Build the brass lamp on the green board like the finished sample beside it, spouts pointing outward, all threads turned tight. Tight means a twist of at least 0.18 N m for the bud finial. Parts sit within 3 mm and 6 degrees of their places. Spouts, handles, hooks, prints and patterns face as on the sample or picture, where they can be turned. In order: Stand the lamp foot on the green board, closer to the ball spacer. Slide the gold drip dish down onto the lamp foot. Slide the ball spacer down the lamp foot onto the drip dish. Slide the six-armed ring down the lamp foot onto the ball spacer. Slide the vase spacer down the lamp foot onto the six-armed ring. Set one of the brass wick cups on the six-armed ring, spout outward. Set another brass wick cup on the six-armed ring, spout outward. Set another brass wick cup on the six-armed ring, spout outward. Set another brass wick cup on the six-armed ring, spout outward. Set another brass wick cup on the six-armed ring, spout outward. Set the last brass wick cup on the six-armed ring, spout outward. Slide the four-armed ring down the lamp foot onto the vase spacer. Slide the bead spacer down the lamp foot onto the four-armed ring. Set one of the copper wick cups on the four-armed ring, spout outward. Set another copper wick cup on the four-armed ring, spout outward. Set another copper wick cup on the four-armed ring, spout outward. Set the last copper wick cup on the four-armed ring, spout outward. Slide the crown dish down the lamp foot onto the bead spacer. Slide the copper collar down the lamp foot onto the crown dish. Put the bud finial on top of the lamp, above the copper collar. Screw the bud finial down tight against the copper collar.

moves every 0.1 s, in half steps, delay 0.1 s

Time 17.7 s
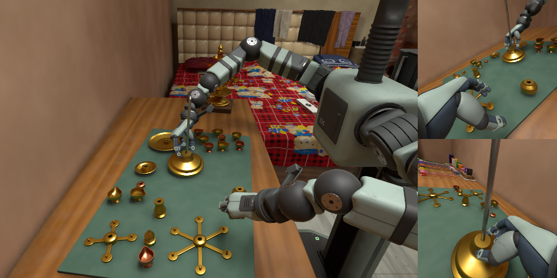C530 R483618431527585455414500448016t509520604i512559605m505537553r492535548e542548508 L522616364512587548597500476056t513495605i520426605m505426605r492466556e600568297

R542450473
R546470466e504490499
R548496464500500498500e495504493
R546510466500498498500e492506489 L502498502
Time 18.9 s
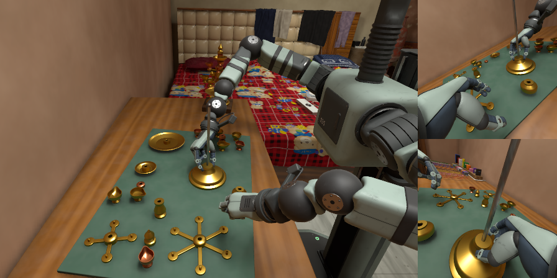C530 R501623418529585455415502448016t508519604i512558605m505537553r492536547e541548506 L523616363512587549597500476056t513495605i520426605m505426605r492466556e600567297

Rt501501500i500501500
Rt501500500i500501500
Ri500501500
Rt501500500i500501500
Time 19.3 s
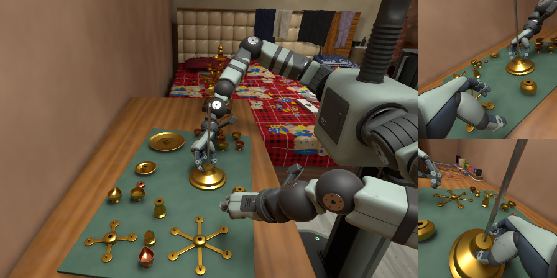C530 R501623418529585455415502448019t508518604i512562605m505537553r492536547e541548506 L523616363512587549597500476056t513495605i520426605m505426605r492466556e599567297

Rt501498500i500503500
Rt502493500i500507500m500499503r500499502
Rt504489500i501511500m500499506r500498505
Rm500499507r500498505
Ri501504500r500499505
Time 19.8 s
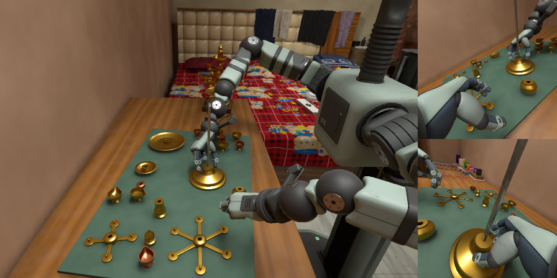C530 R501623418529585455415502448032t511509604i512571605m505536558r492534551e541548506 L523616363512587549597500476056t513495605i520426605m505426605r492466556e599567297

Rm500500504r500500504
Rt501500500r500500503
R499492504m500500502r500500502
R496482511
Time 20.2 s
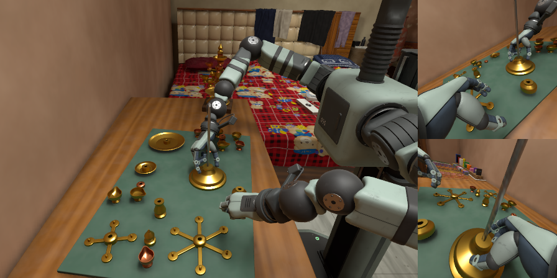C530 R501623418529585456415502448035t512507604i513572605m505536561r492534555e541548506 L523616363512587549597500476056t513495605i520426605m505426605r492466556e599567297

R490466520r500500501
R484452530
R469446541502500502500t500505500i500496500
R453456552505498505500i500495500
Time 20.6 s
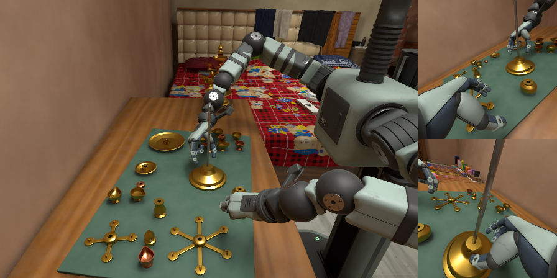C530 R498615423529585456415502448034t513507604i513572605m505536562r492534555e543544508 L523616363512587549597500476056t513495605i520426605m505426605r492466556e599567297

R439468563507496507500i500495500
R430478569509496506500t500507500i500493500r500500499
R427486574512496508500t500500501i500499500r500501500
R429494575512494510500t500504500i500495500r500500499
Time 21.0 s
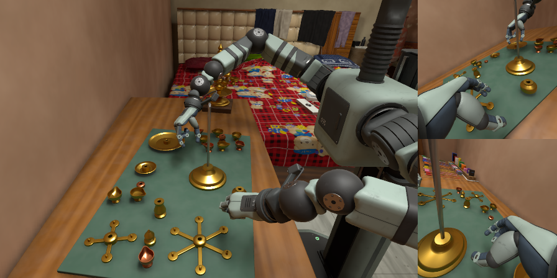C530 R482609438525589463416501446024t513514604i513564605m505536562r492534555e545541509 L523616363512587549597500476056t513495605i520426605m505426605r492466556e599567297

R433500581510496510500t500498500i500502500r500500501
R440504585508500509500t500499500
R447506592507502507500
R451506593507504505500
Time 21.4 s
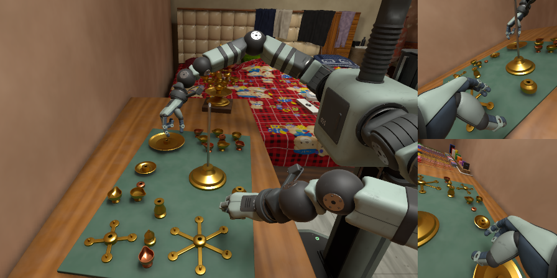C530 R468610456520593469417500445026t513513604i513566605m505536562r492534556e544544508 L523616363512587549597500476056t513495605i520426605m505426605r492466556e599567297

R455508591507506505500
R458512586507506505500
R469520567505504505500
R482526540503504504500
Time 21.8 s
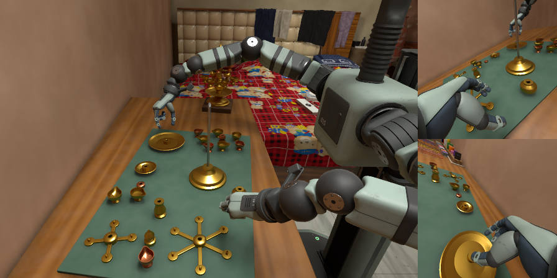C530 R459613474516595473415500448026t512512604i513566605m505536562r492534556e541550508 L523616364512587549597500476056t513495605i520426605m505426605r492466556e599567297

R494524520
hold
R502500502
hold
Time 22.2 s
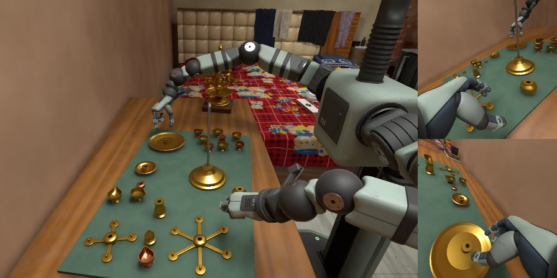C530 R458616476515595473414499449026t512512604i513566605m505536562r492534556e541552508 L523616363512587549597500476056t513495605i520426605m505426605r492466556e600567297

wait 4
R504500499
hold
R502498500
hold
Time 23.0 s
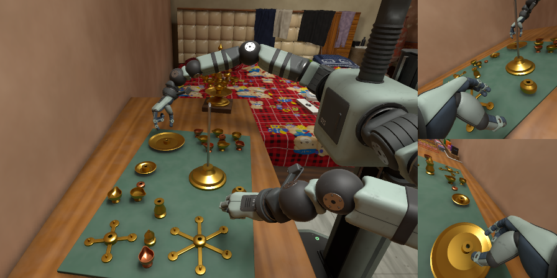C530 R458616476515595473414499449026t512512604i513566605m505536562r492534556e541552508 L523616364512587549597500476056t513495605i520426605m505426605r492466556e599567297

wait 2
Rt500498501i500504501m500500504
Rt500491501i502510501m499502518
Rt500483500i504518500m498519536
Rt500480498i505518498m499547538
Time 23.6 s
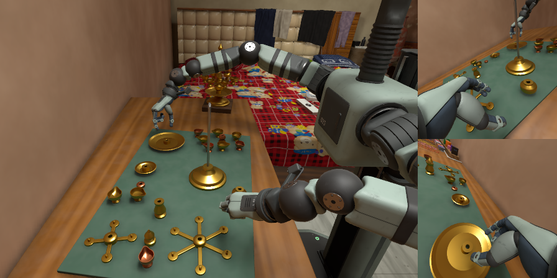C530 R458616476515595473414499449034t512508605i514573606m505536572r492534556e541552508 L523616364512587549597500476056t513495605i520426605m505426605r492466556e599567297

Ri505511499m501546526
Ri504506498m502537509
Rm501518500
hold
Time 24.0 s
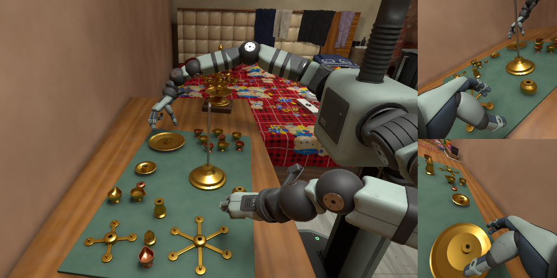C530 R458616476515595473414499449081t512491603i519587605m505584606r492534556e541552508 L523616364512587549597500476056t513495605i520426605m505426605r492466556e599567297

hold
Ri500501500m500501500
R502502502t500507501i500492501m500496500
R504506499t500511501i500488501m500492500
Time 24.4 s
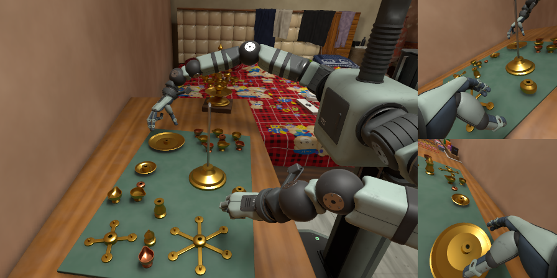C530 R458616476515595473414499449081t512491604i520588604m505589605r492534556e541552508 L523616363512587549597500476056t513495605i520426605m505426605r492466556e599567297

R504508497502500500500t500514501i500486501m500489500
R504508497t500513500i500488500m500488500
R504510497t500512500i500489500m500488500
R503516495t500506500i500495500m500489500
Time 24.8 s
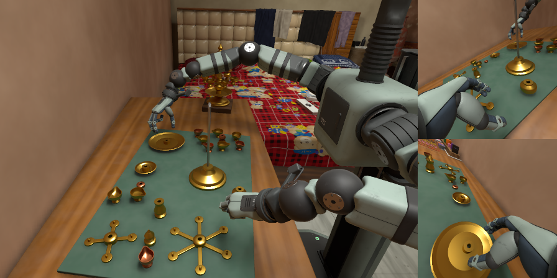C530 R458618475516595474414500449057t512505605i520573605m505577605r492534556e540553508 L523616363512587549597500476056t513495605i520426605m505426605r492466556e599567297

R505518495t500506500i500495500m500495500
R505520495t500503500m500495500
R505522495t500503500i500498500m500499500
R505520495t501509499i500496500m500496500r500500498
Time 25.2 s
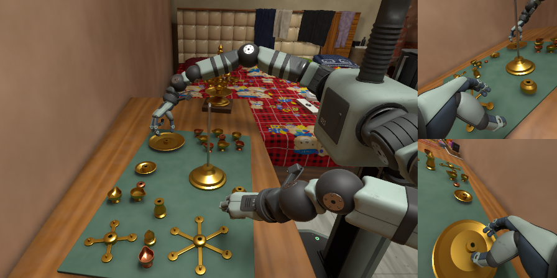C530 R458623474516595474414500449043t512512604i520567605m505568605r492534556e540555508 L523616364512587549597500476056t513495605i520426605m505426605r492466556e599567297

R505516495t500501500i500499500m500498500r500500499
R505514497t500504500i500497500m500497500
R505514497t500496500i500501500m500499500r500500501
R505514497t500497500
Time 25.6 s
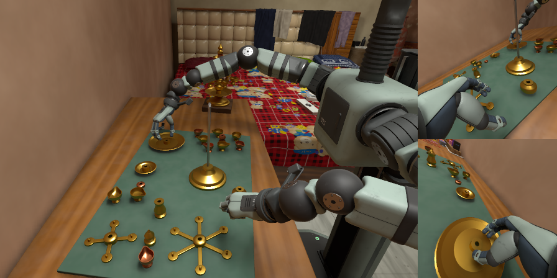C530 R459626473516595474414500449037t513516604i520564605m505566605r492534555e539557508 L523616363512587549597500476056t513495605i520426605m505426605r492466556e599567297

R505510497i500502500
R504506499
R504504499t500504500i500496500m500497500
R504506499t500505500i500495500m500495500
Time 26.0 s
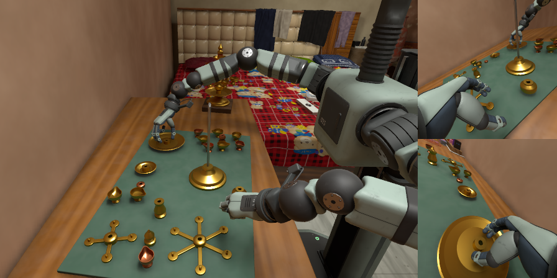C530 R459629472516595474414500449039t513513604i520565605m505565605r492534556e539557508 L523616363512587549597500476056t513495605i520426605m505426605r492466556e600567297

hold
R502502502t500504500i500495500m500495500
Rt500504500i500495500m500495500
hold
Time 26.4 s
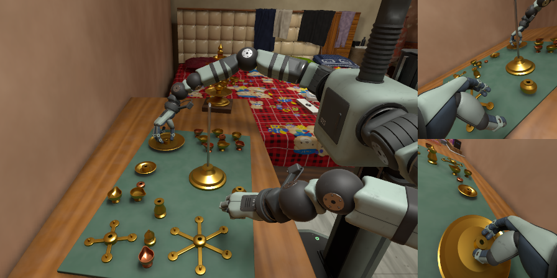C530 R459629472516595474414500449028t513519604i520559605m505559605r492534556e539558508 L523616363512587549597500476056t513495605i520426605m505426605r492466556e600567297

Rt500504500i500495500m500495500
Rt500504500i500495500m500495500
Rt500504500i500495500
Rt500499500i500501500m500495500
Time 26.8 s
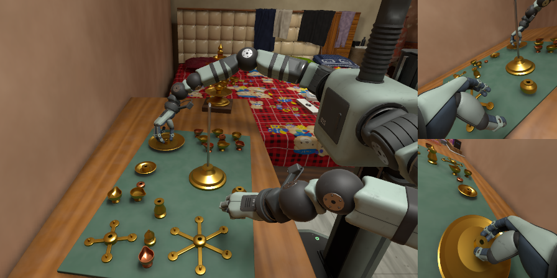C530 R459629472516595474414500449021t513521605i520556606m505553605r492534556e539558508 L523616363512587549597500476056t513495605i520426605m505426605r492466556e599567297

Rt500505499i499497499m500498499
Rt501514496i499492498m500495498r500500498
Rt502523492i498488496m500492496
Rt501517495i499491497m500494497r500500497
Rt501517495i499490497m500493497
Rr500500498
Rm500492497r500500498
R502492500t501518494r500500498
R502482500t502519494i498489497r500500498
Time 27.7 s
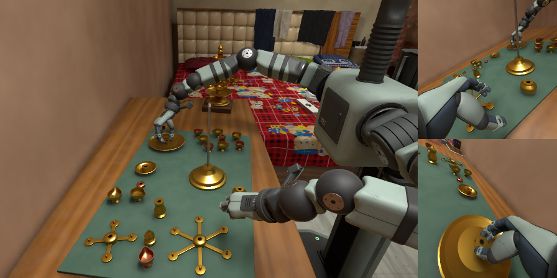C530 R459629472516595474414500449018t513523604i521554605m505553605r492534551e539558508 L523616364512587549597500476056t513495605i520426605m505426605r492466556e599567297

R504464497t502520493m500491496r500500498
R506444491t504522493i498488496m499489496r500500498
R511424482t505523492i498487496m499489495r500501498
R513408473500500500500i498487495
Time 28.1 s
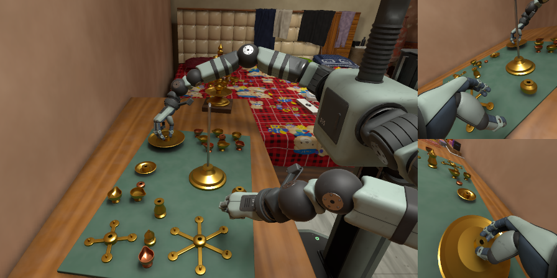C530 R460622471516595474414500449018t511524604i520554606m505553605r492534549e541551508 L523616364512587548597500476056t513495605i520426605m505426605r492466556e600567297

R516396468r500501499e515446495
R522394465500502498500
R524392465
R523390461500504500500r500501499
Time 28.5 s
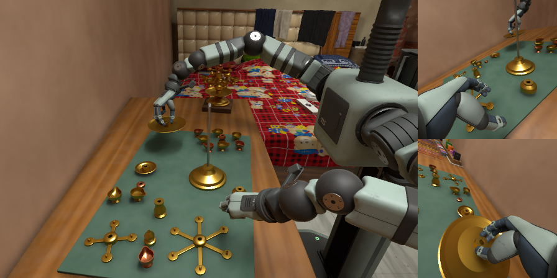C530 R464601464516595474414501450017t512523604i521554605m505553605r492535548e546538507 L523616364512587549597500476056t513495605i520426605m505426605r492466556e600567297

R522392459
R518394458
R513392455500498498500
R511394453
